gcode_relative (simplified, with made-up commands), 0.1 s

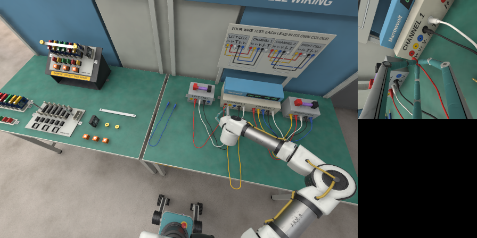R 794 -179 50, 84 -1 -54, -54 0 -84, 6, tips 0 -9 198, 9 4 199, -9 4 199. Base. Camera 232 6 889, 47 10 -88, 20 -98 -1

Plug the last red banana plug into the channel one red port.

G91 G1 X1.8 Y-1.0 Z-0.1 A0.2 B0.0 C-0.3 S3.3
